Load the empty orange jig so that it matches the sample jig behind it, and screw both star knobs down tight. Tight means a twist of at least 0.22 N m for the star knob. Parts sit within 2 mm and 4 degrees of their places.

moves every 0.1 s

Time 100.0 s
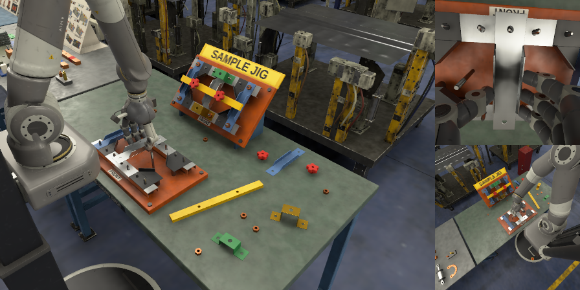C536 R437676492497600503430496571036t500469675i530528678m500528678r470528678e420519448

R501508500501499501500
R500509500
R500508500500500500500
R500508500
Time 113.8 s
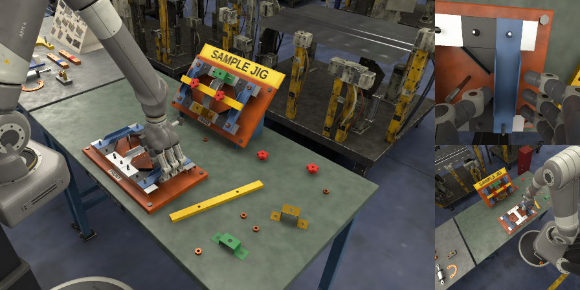C536 R458681463503600498571496429045t500464676i530533678m500533678r470532678e405527454

R500488500
R501477499500499500500
R505473497500496500500
R512477495500493500500
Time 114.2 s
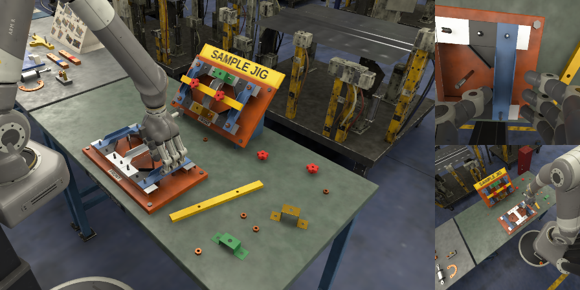C536 R459671462504600498574496432045t500464676i530533678m500533678r470533678e400523449

R525484491500487501500
R537490486500480502500
R547495481500473502500
R552497479501469502500
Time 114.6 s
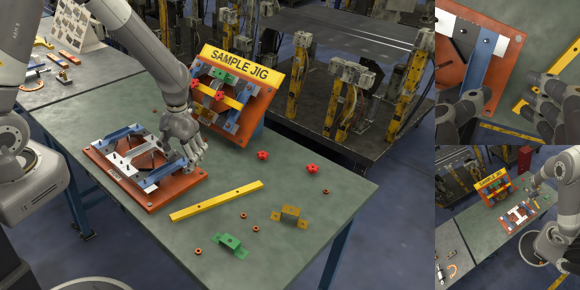C536 R477667456502600499592498461045t500464676i530533678m500533678r470533678e408524445

R549499480501472501500
R540503483500477501500
R526508490500485501500
R513511495500492500500
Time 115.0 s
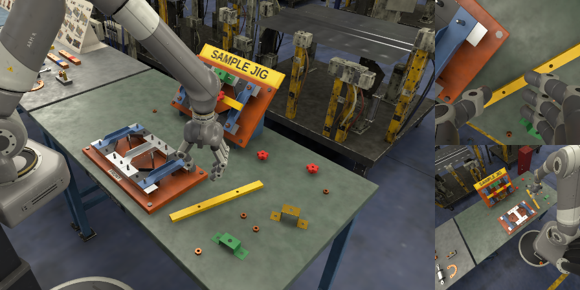C536 R492669450499600500599501490045t500464676i530533678m500533678r470533678e422530442

R505508498
hold
hold
hold
Ri500501500m500501500r500501500
